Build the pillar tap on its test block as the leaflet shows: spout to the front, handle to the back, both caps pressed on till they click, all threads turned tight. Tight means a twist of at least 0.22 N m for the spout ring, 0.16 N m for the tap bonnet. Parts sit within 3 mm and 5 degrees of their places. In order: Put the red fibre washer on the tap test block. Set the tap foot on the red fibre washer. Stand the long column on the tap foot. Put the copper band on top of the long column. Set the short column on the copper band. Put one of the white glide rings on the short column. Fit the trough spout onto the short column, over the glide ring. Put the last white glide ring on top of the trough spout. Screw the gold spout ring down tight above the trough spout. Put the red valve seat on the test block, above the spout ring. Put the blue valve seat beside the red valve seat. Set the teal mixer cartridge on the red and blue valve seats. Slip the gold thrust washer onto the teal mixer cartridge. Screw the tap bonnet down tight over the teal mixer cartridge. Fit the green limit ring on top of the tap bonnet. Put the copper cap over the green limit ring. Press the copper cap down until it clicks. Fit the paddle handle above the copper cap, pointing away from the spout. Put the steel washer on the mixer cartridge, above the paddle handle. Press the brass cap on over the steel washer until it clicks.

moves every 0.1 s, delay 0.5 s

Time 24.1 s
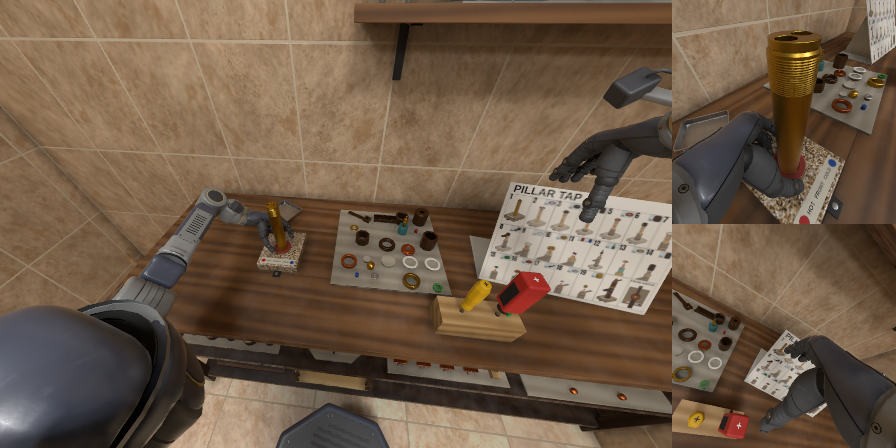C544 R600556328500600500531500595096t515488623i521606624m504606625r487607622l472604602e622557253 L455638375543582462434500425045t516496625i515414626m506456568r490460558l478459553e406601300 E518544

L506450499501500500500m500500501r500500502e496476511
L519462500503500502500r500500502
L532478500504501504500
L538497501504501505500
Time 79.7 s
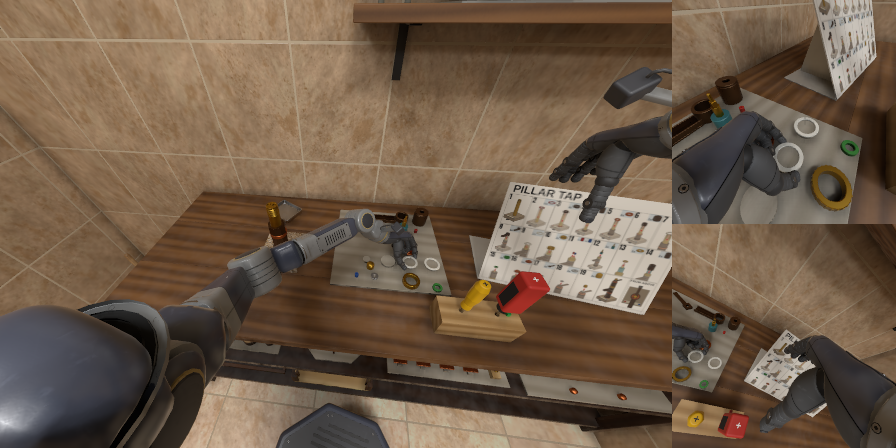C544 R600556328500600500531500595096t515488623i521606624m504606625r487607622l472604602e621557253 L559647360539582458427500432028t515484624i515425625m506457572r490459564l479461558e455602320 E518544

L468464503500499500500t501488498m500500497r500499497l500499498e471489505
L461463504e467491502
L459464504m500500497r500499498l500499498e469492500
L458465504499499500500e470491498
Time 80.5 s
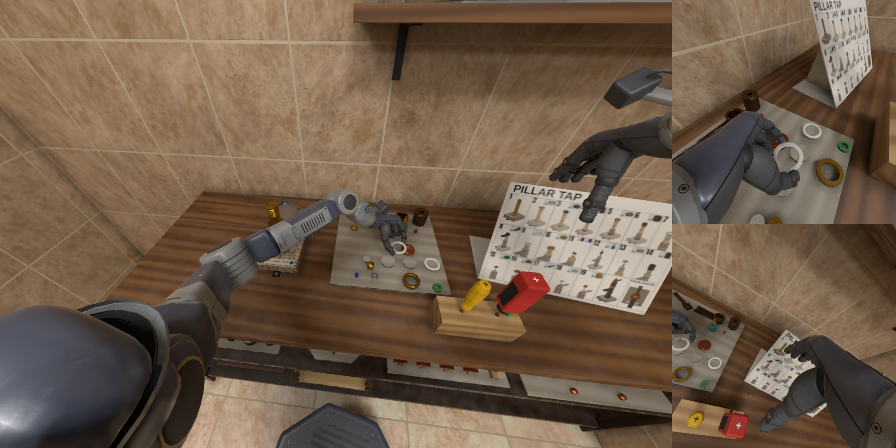C544 R600556328500600500532500595096t515488623i521606624m504606625r487607622l472604602e622557253 L545628362540582459428500431027t515483624i515425625m506457565r490459558l478459553e442598322 E518544

L454469505
L453473505
L452477505499499500500e478490492
L450481505e477490490
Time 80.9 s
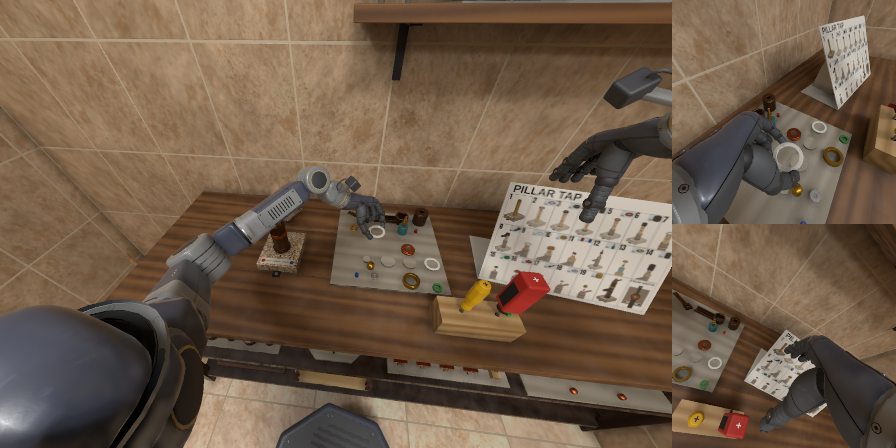C544 R600556328500600500531500595096t515488623i521606624m504606625r487607622l472604602e622557253 L526614365540582459429500430028t515483624i515425625m506456563r490458556l478458551e429594321 E518544

L449483506500499500500e480492490
L448487506e482494489
L447491505500499500500e484494490
L447493505e485494489
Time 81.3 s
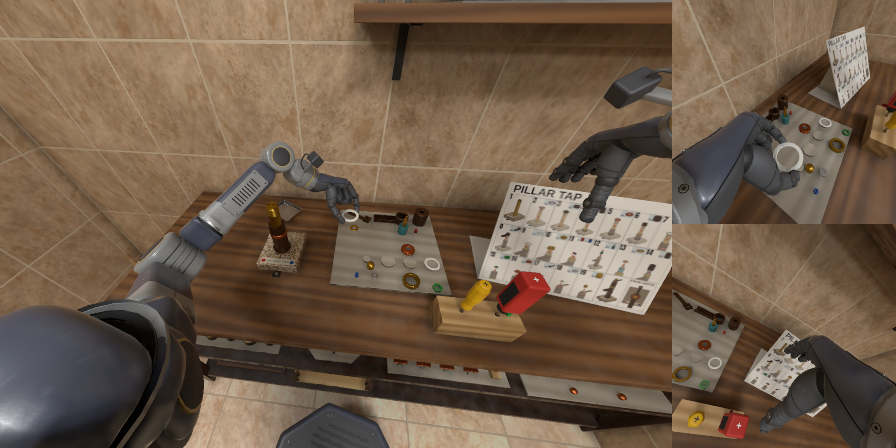C544 R600556328500600500531500595096t515488623i521606624m504606625r487607622l472604602e622557253 L506601367541582460430500428028t515483624i515425625m506456563r490458556l478458551e418590318 E518544

L448494506500499500500e487493491
L449495506e489492493
L453496505500499501500e491492495
L468503503e494496495
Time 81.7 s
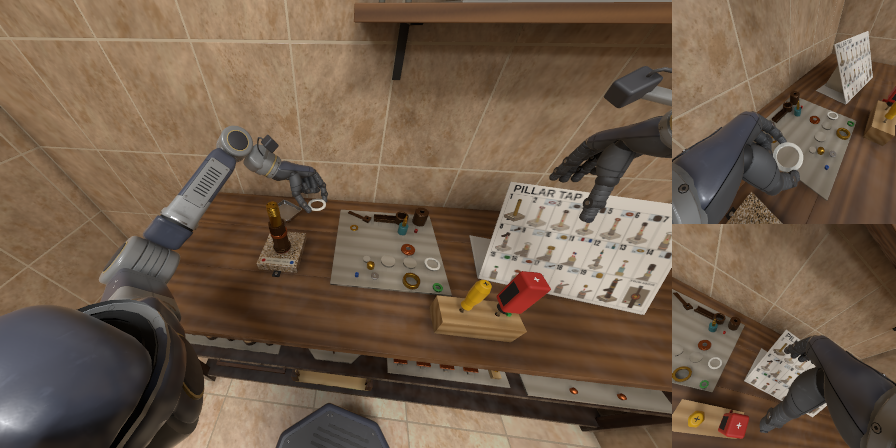C544 R600556328500600500531500595096t515488623i521606624m504606625r487607622l472604602e622557253 L486595370542582461431500427028t515483624i515425625m506456563r490458556l478458551e408587313 E518544

L484511501
L495509499
hold
hold
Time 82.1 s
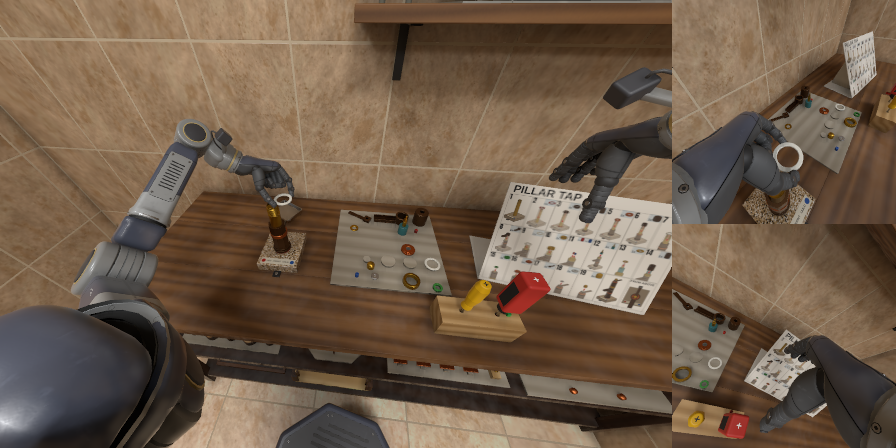C544 R600556328500600500532500595096t515488623i521606624m504606625r487607622l472604602e622557253 L460592374543582462433501426028t515483624i515425625m506456563r490458556l478458551e402584308 E518544

hold
L500499499
hold
L501501499
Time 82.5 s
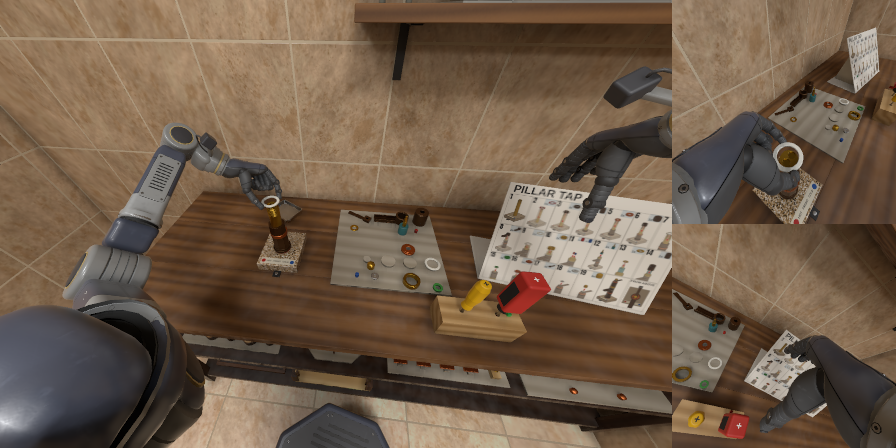C544 R600556328500600500531500595096t515488623i521606624m504606625r487607622l472604602e622557253 L454595374543582462433500426028t515483624i515425625m506456563r490458556l478458551e400584306 E518544

L502504498499499500500
L502507498
L500507499
L500507499
L500510499
L500516499t502488498m500499500r499499499
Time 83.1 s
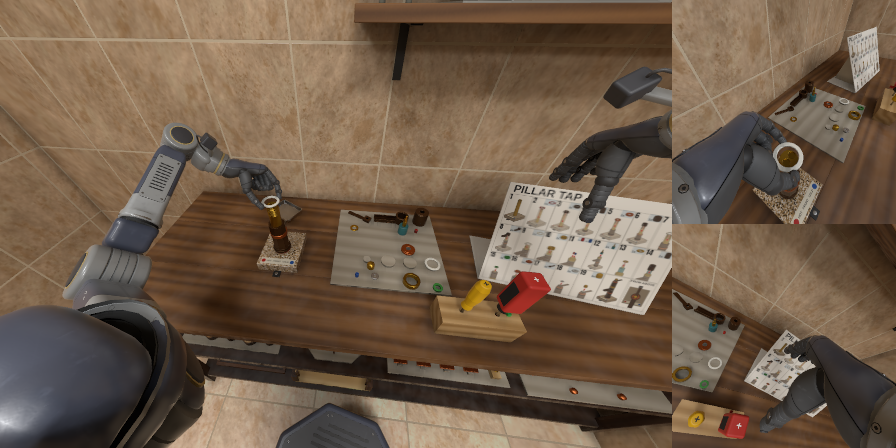C544 R600556328500600500531500595096t515488623i521606624m504606625r487607622l472604602e622557253 L454595374542582462433500426028t515483624i515425625m506456563r490458556l478458551e400584306 E518544

L500522499
L500525499
L500525499
L500520498e502507497
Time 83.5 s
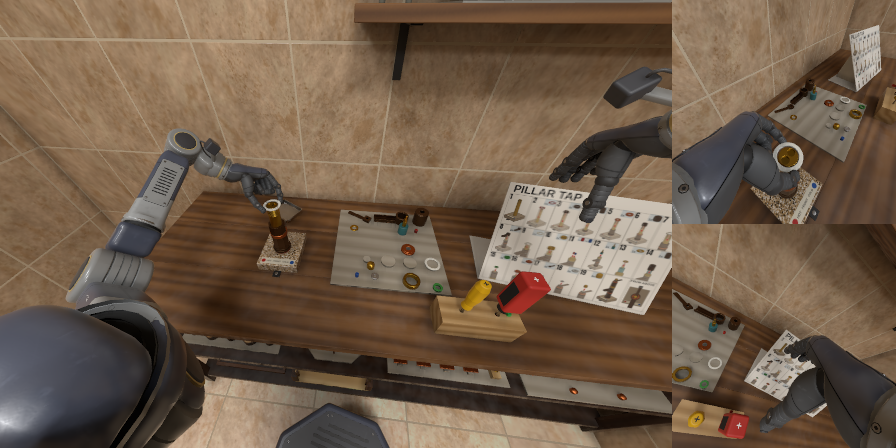C544 R600556328500600500531500595096t515488623i521606624m504606625r487607622l472604602e622557253 L454599374543582461434499425028t515483624i515425625m506456563r490458556l478458551e400586305 E518544

L500513498e500503498
L500506499
hold
hold
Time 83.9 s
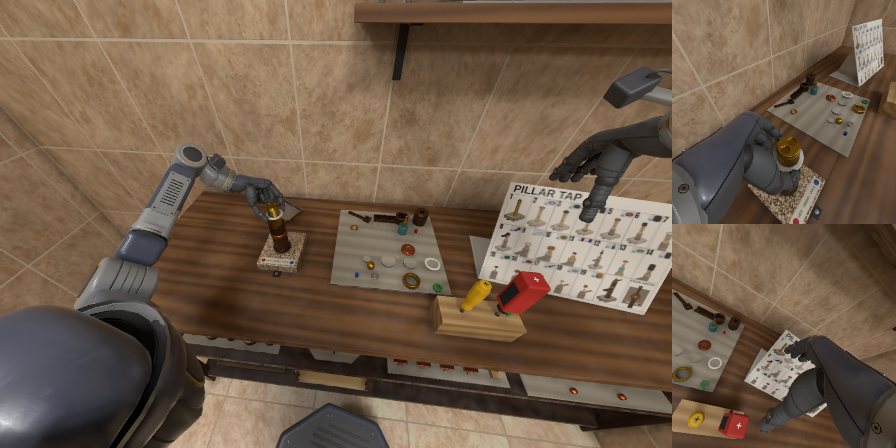C544 R600556328500600500531500595096t515488623i521606624m504606625r487607622l472604602e622557253 L454608374543582461434499425028t516483624i515425625m506455563r490457556l478458551e402591304 E518544

hold
hold
hold
L501499498
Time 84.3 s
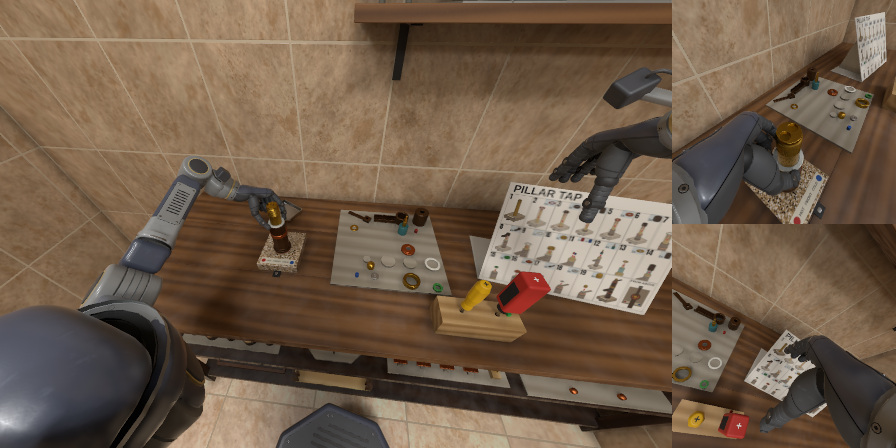C544 R600556328500600500532500595096t515488623i521606624m504606625r487607622l472604602e622557253 L454615374543582461434499425028t516483624i515425625m506455563r489457556l478458551e402594302 E518544

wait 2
L501499499t500491499i501509499
L501498499t500497500i500503500
Lt500501500i500499500
L500497499t500502500i500498500
Lt500503500i500497500
L500496499t500504500i500496500
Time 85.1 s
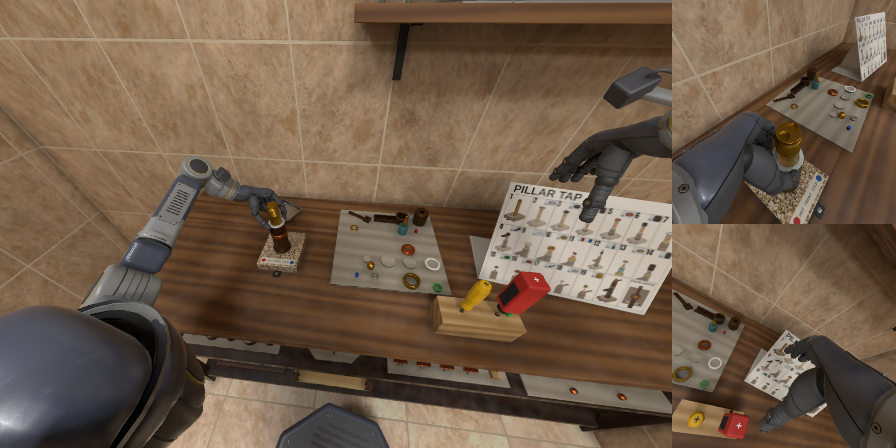C544 R600556328500600500531500595096t515488623i521606624m504606625r487607622l472604602e622557253 L454615374543582461434499425028t516483624i515425625m506455563r489457556l478458551e402594302 E518544

L500488500t500503500m500500501r500501501l500501501
L499479503m500501505r500502504l501502503
L497472512i500499500m500502507l501502505
L494468520i500499500m500502508r500501507l500501503
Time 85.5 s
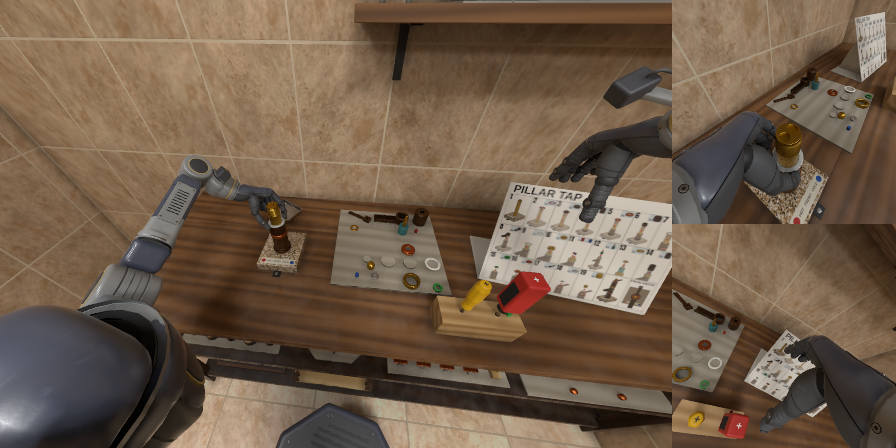C544 R600556328500600500531500595096t515488623i521606624m504606625r487607622l472604602e622557253 L454614374543582461434499425031t516485624i515423625m506455563r489457556l478458551e402593302 E518544

L493467523t499500500m500500506l501502503
L493467522m500500504r500501504l501501503
L495472518r500500502l501501503e511469520
L497480512r500500502
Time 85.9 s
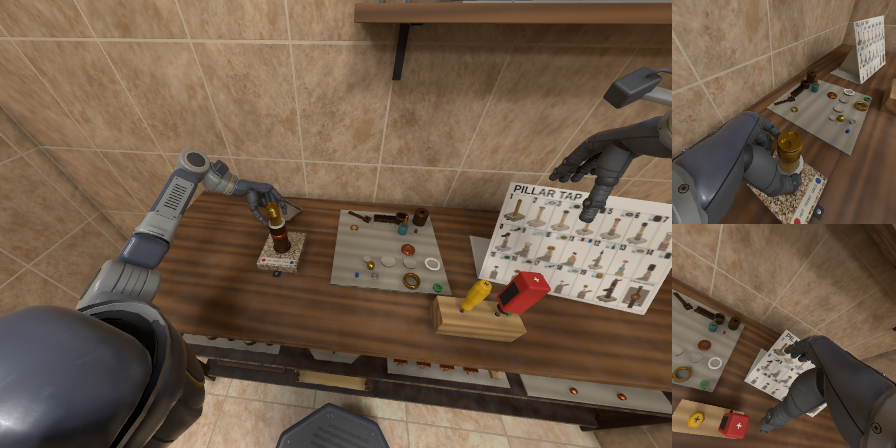C544 R600556328500600500531500595096t515488623i521606624m504606625r487607622l472604602e622557253 L454609375543582461434499425036t516488624i515419625m506455565r490458557l478459552e402591304 E518544

L498489505l500500502
hold
hold
hold
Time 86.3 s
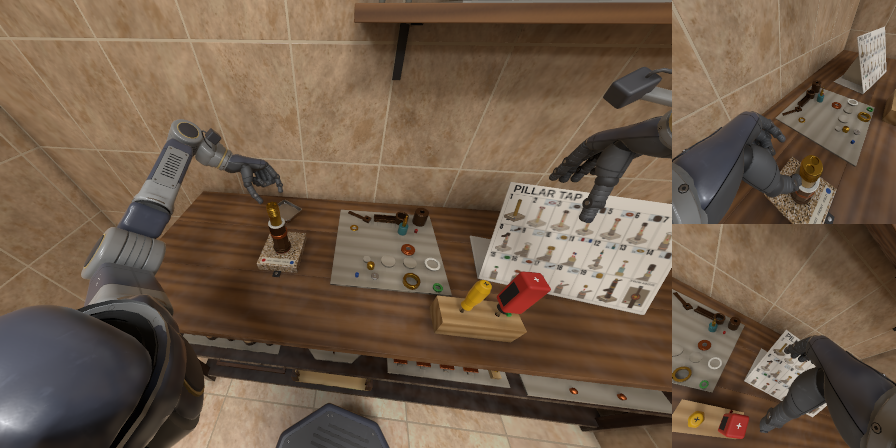C544 R600556328500600500532500595096t515488623i521606624m504606625r487607622l472604602e622557253 L451595385543582461434499425036t515489624i515419625m506456573r490460564l479461557e406578314 E518544

hold
hold
L500500499
hold
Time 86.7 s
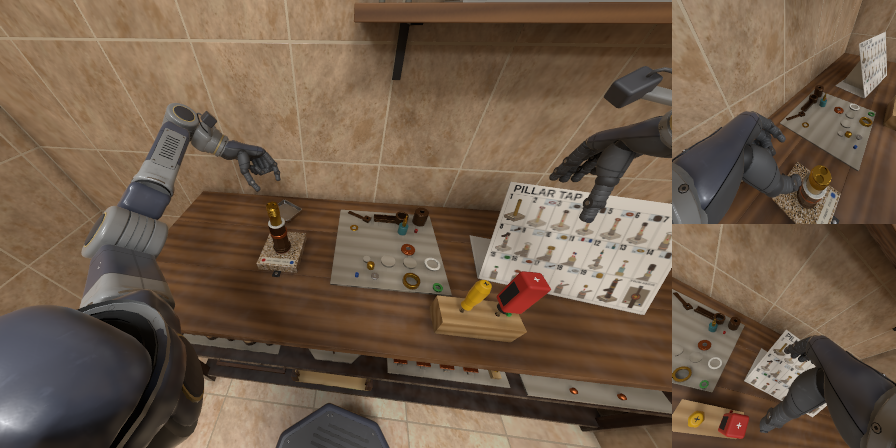C544 R600556328500600500531500595096t515488623i521606624m504606625r487607622l472604602e622557253 L450590389543582461434499425036t515489624i515418625m506457574r490460566l478461560e408572317 E518544

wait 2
B501498496
B503492485
B506484469
B508477455
B509471443
B511467436
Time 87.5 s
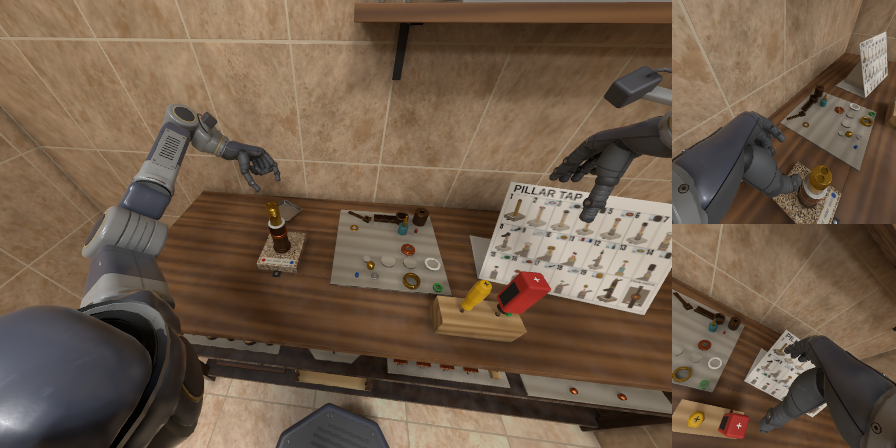C544 R600556328500600500531500595096t515488623i521606624m504606625r487607622l472604602e622557253 L450590389543582461434499425036t515489624i515418625m506457574r490460566l478461560e408572317 E518544

B511465432
B511465433
B510468439
B509474448
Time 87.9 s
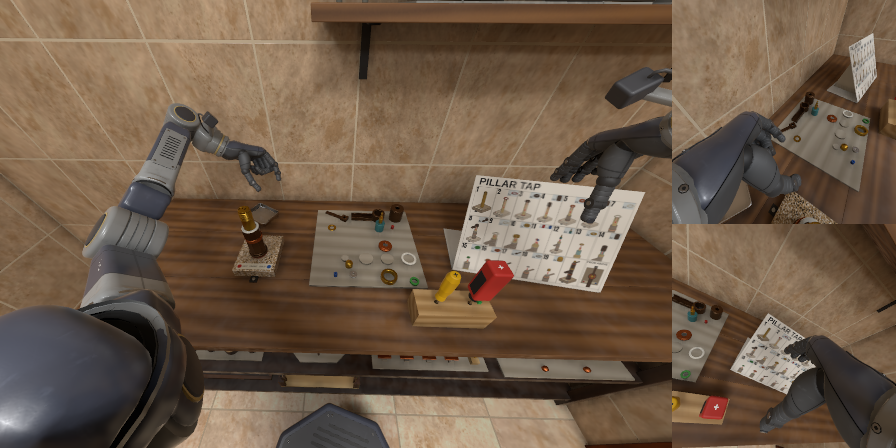C544 R600556328500600500532500595096t515488623i521606624m504606625r487607622l472604602e621557255 L451590389543582461434499425036t515489624i515418625m506457574r490460566l478461560e405572315 E518544

B507480460
B504488475
B501495490
hold
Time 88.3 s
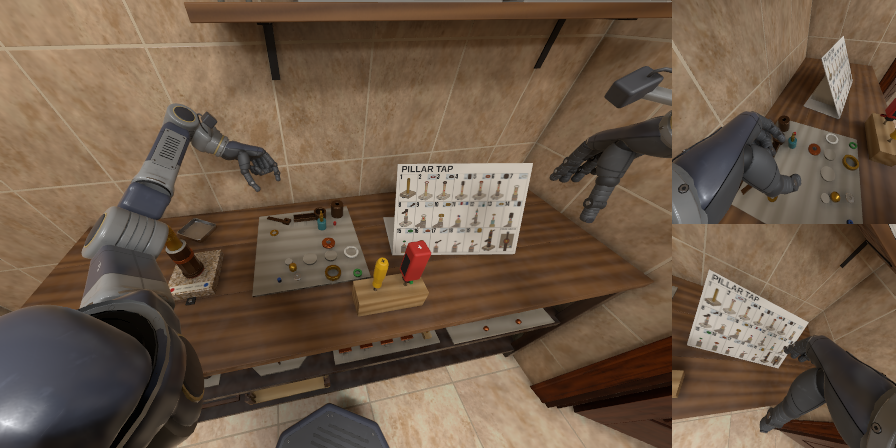C544 R600556327500600500532500595096t515488623i521606624m504606625r487607622l472604602e619557255 L450590389543582461434499425036t515489624i515418625m506457574r490460566l478461560e403572314 E518544

hold
hold
hold
hold
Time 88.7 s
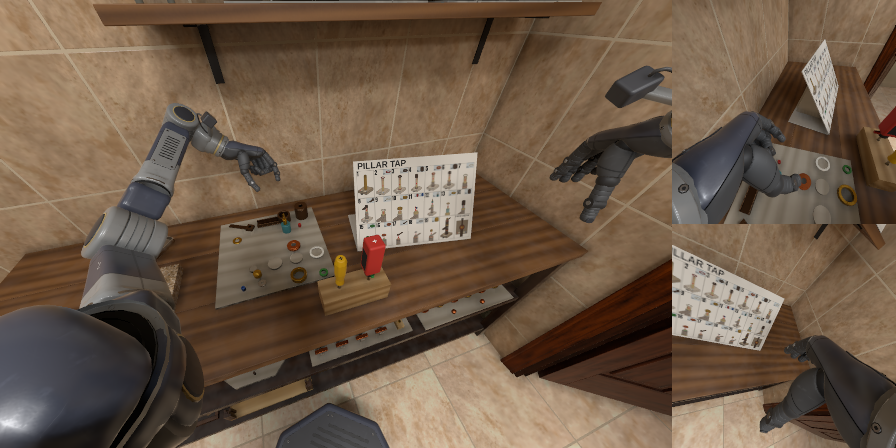C544 R599556327499600500531500595096t515488623i521606624m504606625r487607622l472604602e620557253 L449590389542582461434499425036t515489624i515418625m506457574r490460566l478461560e406572317 E518544

hold
hold
hold
hold
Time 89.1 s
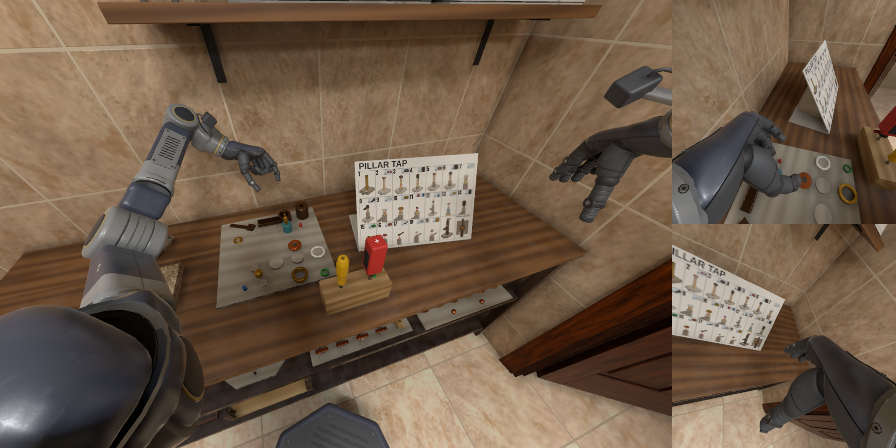C544 R600556328500600500531500595096t515488623i521606624m504606625r487607622l472604602e622557253 L450590389543582461434499425036t515489624i515418625m506457574r490460566l478461560e408572317 E518544

hold
Lt500503501i501495501m500500506
Lt500510501i504487501m499496523
Lt500518500i505484500m498473543
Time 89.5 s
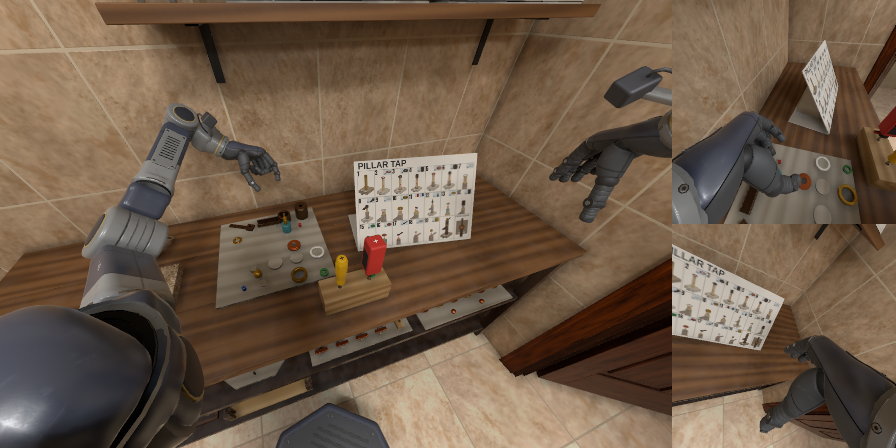C544 R600556328500600500531500595096t515488623i521606624m504606625r487607622l472604602e622557253 L450590389543582461434499425036t515489624i515418625m506457574r490460566l478461560e408572317 E518544

Lt500519498i506485499m499449543
Li505490499m501443525
Li504493498m502467506
Li502497499m501484499
Lt500501500
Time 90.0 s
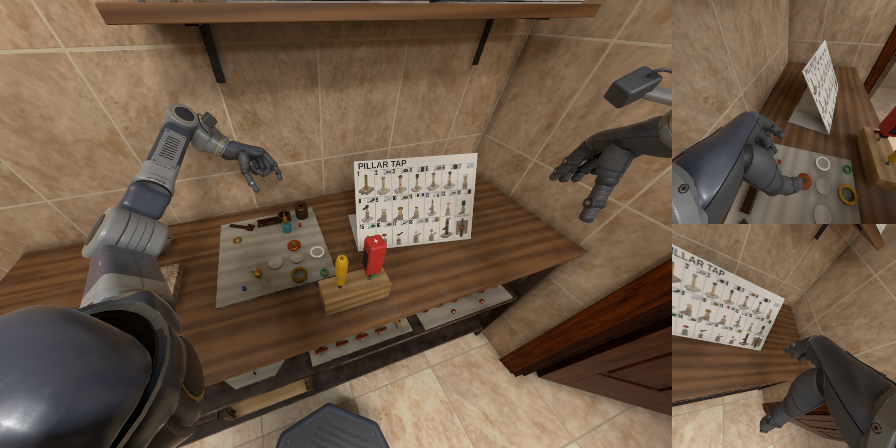C544 R600556328500600500531500595096t515488623i521606624m504606625r487607622l472604602e622557253 L450590389543582461434499425048t515496625i517409627m506456591r490460566l478461560e408572317 E518544

hold
L500504501501499501500t500489501i500508500m500511500
L500514506502496504500t500487501i500512500m500512500
L500524512504493506500t500487501i500512500m500512500
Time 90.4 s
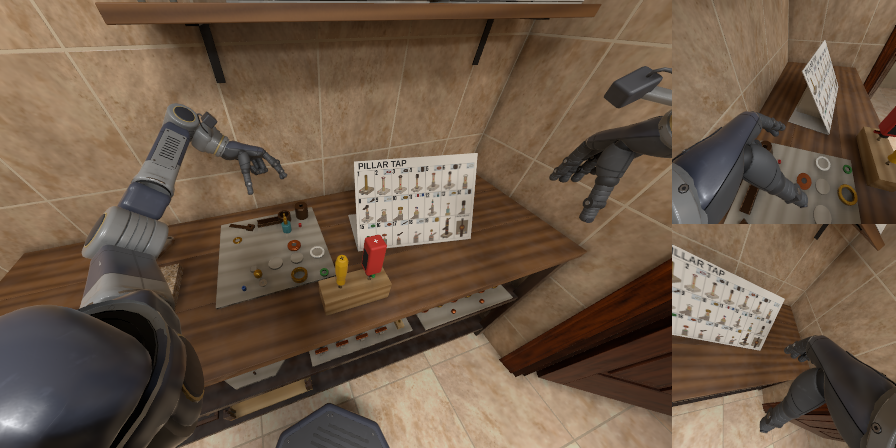C544 R600556328500600500531500595096t515488623i521606624m504606625r487607622l472604602e622557253 L450590389543582461434499425096t515511623i523397625m506399626r490460566l478461560e408572317 E518544

L500532516505491508500i500512500m500512500
L500536518505490510500i500506500m500511500
L501537519506490510500t500497498i500505500m500505500
L501537519507490509500t500495500i500501500e502512498
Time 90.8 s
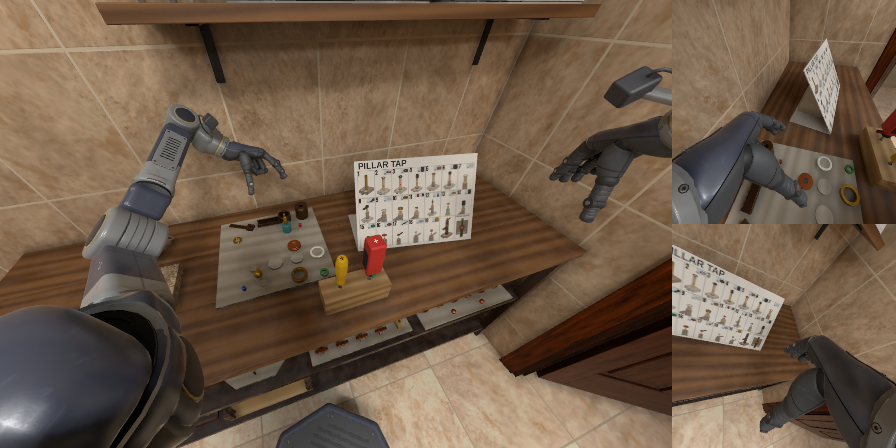C544 R600556328500600500531500595096t515488623i521606624m504606625r487607622l472604602e622557253 L450592390542583463435499424091t515507624i524401626m506401625r490460566l478461560e408572317 E518544

L501537518507490510500t500497500i500504500m500503500r500500499l501500499
L500537519506489510500t500498500i500503500m500502500r501500500l501500500
L501538519506489510500t500497500
L500534517506491509500t501500500r500500501
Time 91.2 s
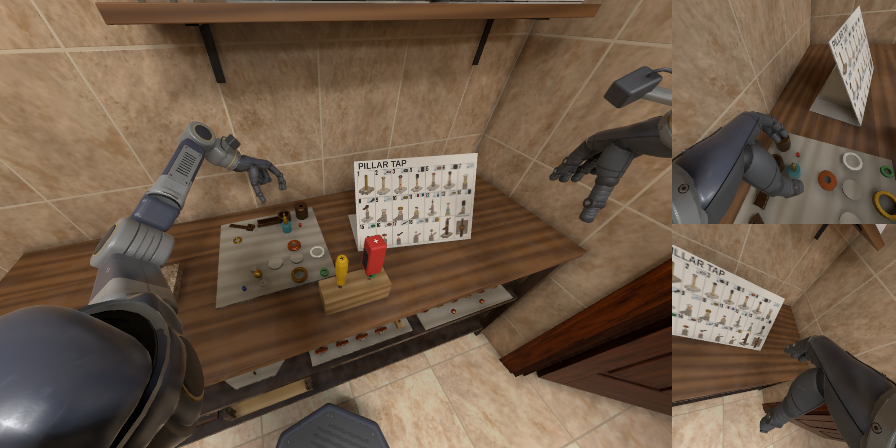C544 R600556328500600500531500595096t515488623i521606624m504606625r487607622l472604602e622557253 L450607398535590474446497416066t515496625i524414625m506415625r490460566l478461560e408578316 E518544

L500526513505493507500t500496500i500502500m500503500r499500500
L500516508503495504500t500498500i500500501m501500500
L500506502t500497500i500502500m500502500
Lt500499500i500499500m500499500
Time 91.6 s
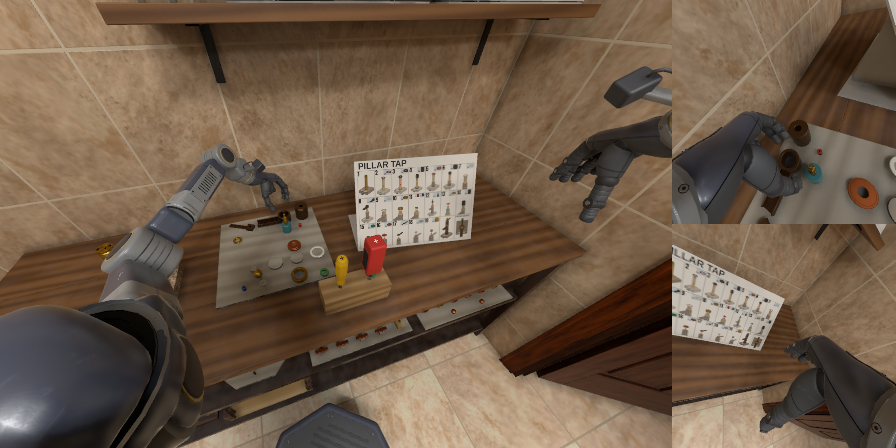C544 R600556328500600500531500595096t515488623i521606624m504606625r487607622l472604602e622557253 L450624408525596487461498408059t515492625i524418625m506417625r490460566l479461559e410583315 E518544

hold
hold
L501508499
L501517499e503503500
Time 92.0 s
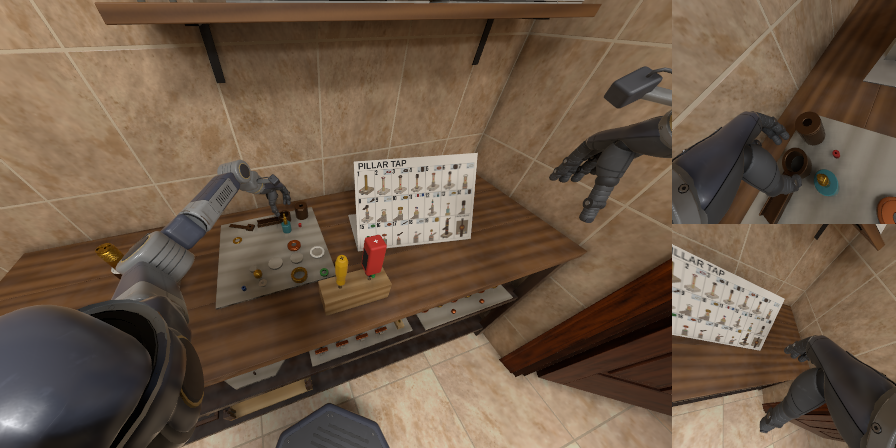C544 R600556328500600500531500595096t515488623i521606624m504606625r487607622l472604602e622557253 L449634413517598494469500405056t515489625i524418626m506418625r490460566l479461560e413587316 E518544

L500519499500500501500e505505500
L499516499e505505500
L500510498
hold
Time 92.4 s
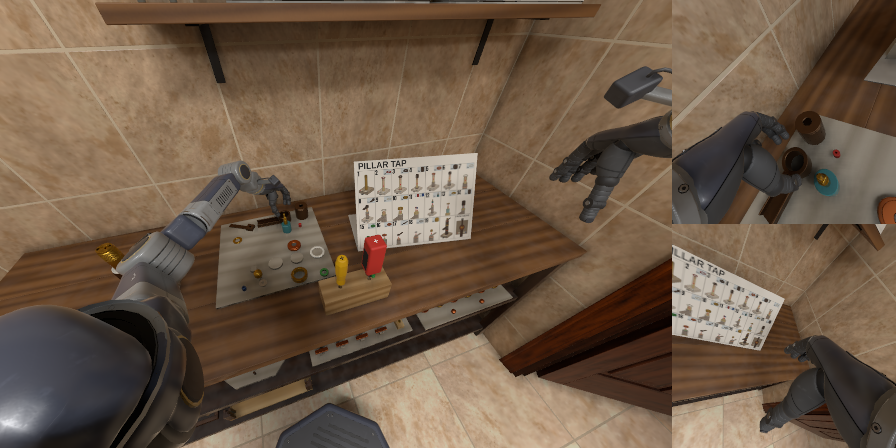C544 R600556328500600500531500595096t515488623i521606624m504606625r487607622l472604602e622557253 L449635413517598495469500405055t515489625i524418626m506418625r490460566l479461560e413588316 E518544

hold
hold
hold
hold
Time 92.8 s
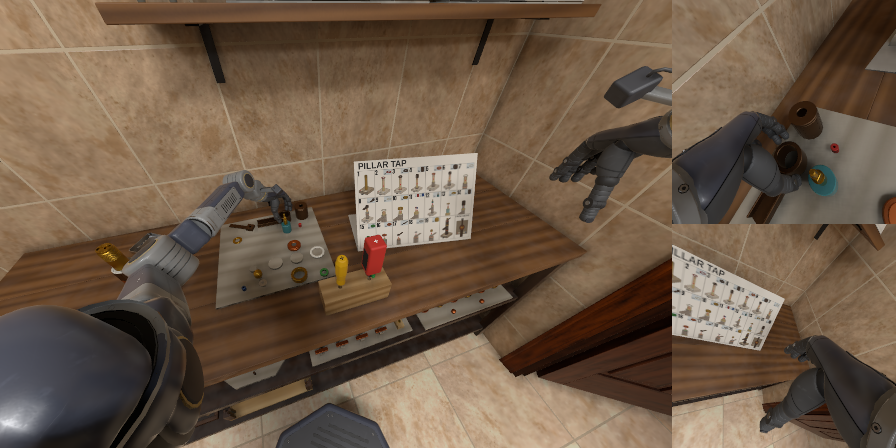C544 R600556328500600500531500595096t515488623i521606624m504606625r487607622l472604602e622557253 L449643413516599494469500405055t515489625i524418626m506418625r490460566l479461560e415590315 E518544

L501498499
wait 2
L500499499
hold
Lt500496500i500504500m500504500
Li500505500m500505500
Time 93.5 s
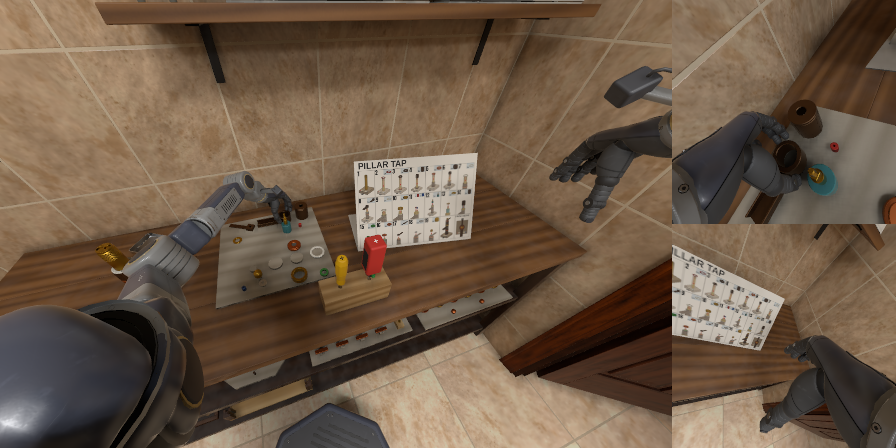C544 R600556328500600500531500595096t515488623i521606624m504606625r487607622l472604602e622557253 L449643413516599494469500405055t515489625i524418626m506418625r490460566l479461560e415590315 E518544

Lt500495500i500505500m500505500
Lt500496500i500505500m500505500
Lt500501500i500506500m500505500
Li500506500m500505500
Lt500493499i500503499m500503499
Lt501477496i499507498m500507497r500500498l500500498
Lt503465490i498513496m500513495r500500497l500500497
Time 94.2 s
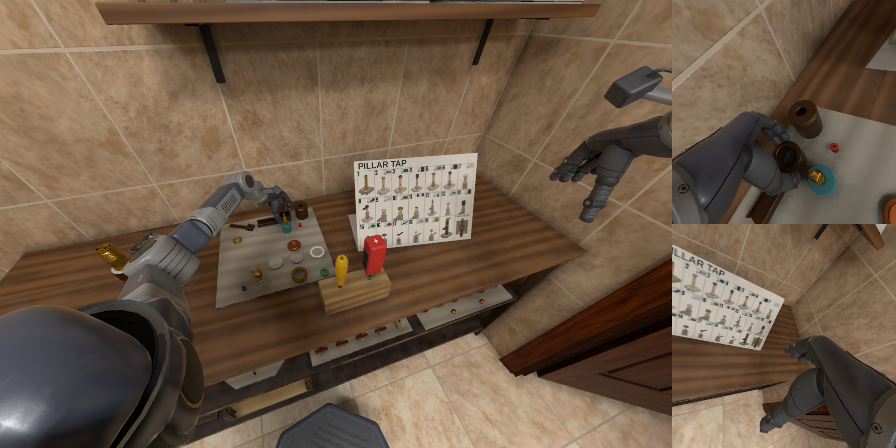C544 R600556328500600500531500595096t515488623i521606624m504606625r487607622l472604602e622557253 L449643413516599494469500405047t515485625i524422626m506423625r490460566l479461560e415590316 E518544

Lt503463489i498516496m500515495l501500497
Lt503464489i498519496m500518495r500500497l501499497
Lm500518494r500500497
L500497499l500500498
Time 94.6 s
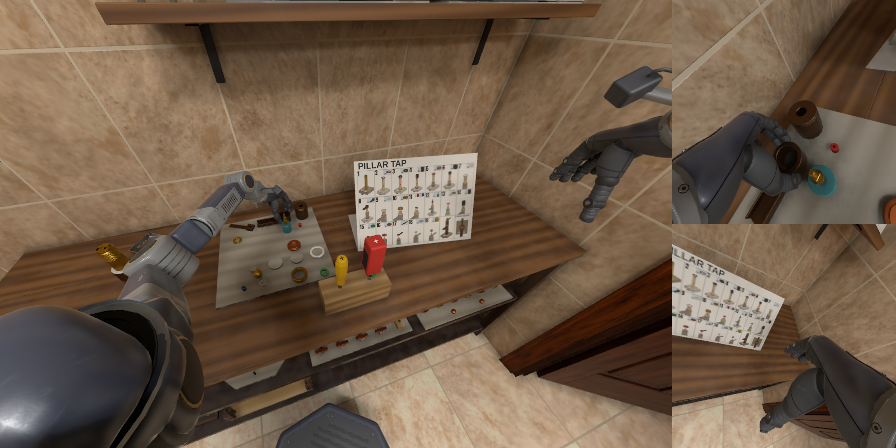C544 R600556328500600500531500595096t515488623i521606624m504606625r487607622l472604602e622557253 L449643413516599494469500405044t515486625i524427626m506427625r490460566l479461560e415590316 E518544

L500489499r500499497l500500498
L501478498501499500500
L503465496501496500500r500499497l500499498
L505456494500494500500
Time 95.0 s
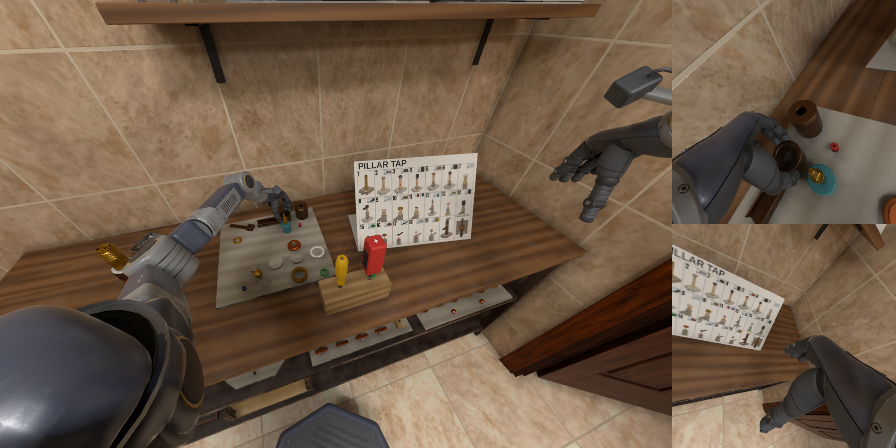C544 R600556328500600500531500595096t515488623i521606624m504606625r487607622l472604602e622557253 L449643413516599494469500405040t515482624i524426625m506426625r490460563l479461556e415590316 E518544

L508454492500491500500
L510459489499487500500t504464488r500499498l500499499e490481500
L511464487499485500500e491481500
L513467487500484500500e495483502
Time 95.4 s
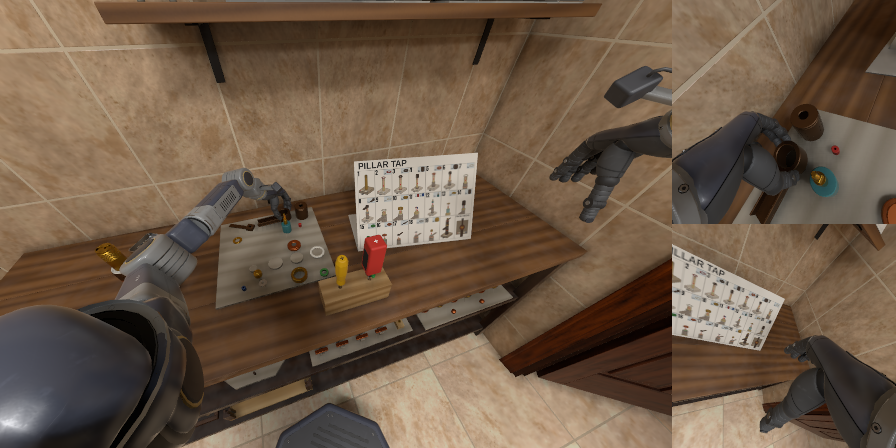C544 R600556328500600500531500595096t515488623i521606624m504606625r487607622l472604602e622557252 L450639413516599495470500405040t515482624i524427626m507426625r490459559l479460554e413589315 E518544

L513468487500483500500e498484503
L513468487500483500500e501481506
L513468486500483500500
L514469486499483500500
